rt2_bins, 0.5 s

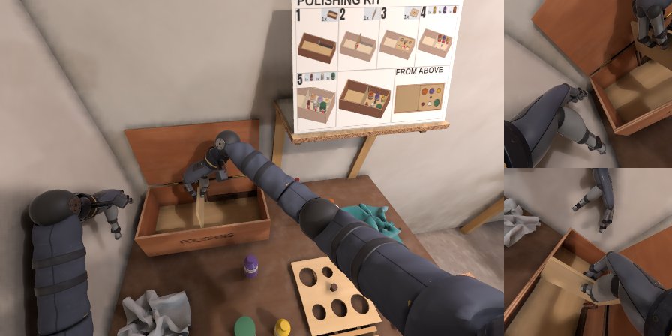R 588 89 180, -1 4 -100, 7 100 4, 0, tips 15 39 124, 24 52 126, 6 54 125, -10 43 56, -22 42 51. L 529 306 193, 0 0 -100, -100 0 0, 96, tips 15 12 123, 21 -106 124, 4 -106 125, -13 -107 122, -28 -104 102. Base. Head -10 44. Camera 131 -13 724, 71 -12 -70, -17 -99 0

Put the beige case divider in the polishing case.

0 128 128 123 128 128 128 255 128 128 128 128 128 128 128 128 128 128 128 128 128 128 128 128 128 128 128 128 128 0 128 128 128 128 128 128 128 128 128 128 128 128 128 128 128 128 128 128 128 128
